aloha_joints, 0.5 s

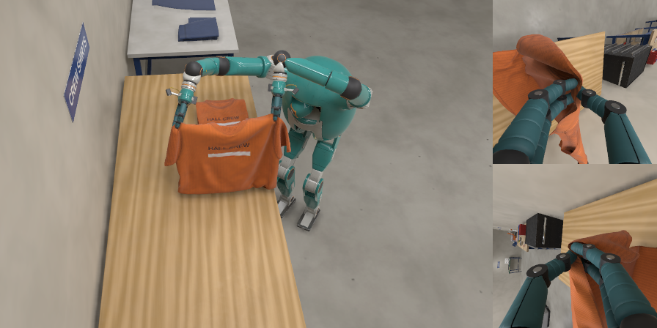R joints 122 59 -60 48 -96 65 -21, 791 -282 1224, 78 19 -60, -43 -53 -73, 0, tips 0 -4 145, 12 3 147, -12 4 147. L joints 150 39 -79 80 -92 107 93, 541 26 1232, 57 25 -78, 70 34 63, 0, tips 0 7 145, 12 -4 147, -12 -2 147. Torso joints 412. Base. Camera 1790 620 2375, -60 -35 -72, -53 85 3
[2.613, 0.686, -1.385, 1.397, -1.608, 1.865, 1.626, 0.00, 0.000, 0.007, 0.145, 0.012, -0.004, 0.147, -0.012, -0.002, 0.147, 2.130, 1.032, -1.046, 0.832, -1.679, 1.132, -0.368, 0.00, 0.000, -0.004, 0.145, 0.012, 0.003, 0.147, -0.012, 0.004, 0.147, 0.412, 0.000, 0.000, 0.000]

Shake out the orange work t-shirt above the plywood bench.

[2.556, 0.701, -1.461, 1.288, -1.490, 1.809, 1.593, 0.00, 0.000, -0.022, 0.127, 0.012, 0.020, 0.133, -0.012, 0.021, 0.133, 2.142, 0.879, -1.084, 0.621, -1.686, 1.140, -0.535, 0.00, 0.000, 0.025, 0.126, 0.012, -0.020, 0.133, -0.012, -0.020, 0.133, 0.411, 0.000, 0.000, 0.000]
